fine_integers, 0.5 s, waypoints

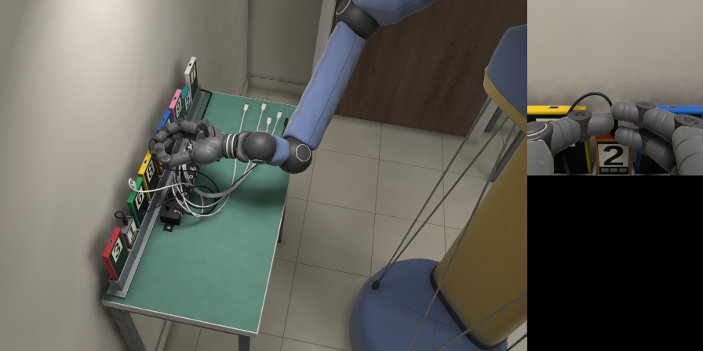R 762 -509 947, 79 -57 -21, -60 -80 -6, 0, tips 0 -13 159, 15 4 160, -15 11 161. Base. Camera 896 324 1889, -28 -54 -79, -91 41 4
76190,-50933,94704,20754,-7394,17064,0,0,-1306,15891,1517,444,16000,-1517,1120,16054,0,0,0

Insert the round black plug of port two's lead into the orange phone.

76275,-51158,93628,21319,-7505,16612,0,0,-407,15387,1517,-174,15648,-1517,406,15645,0,-9,-5
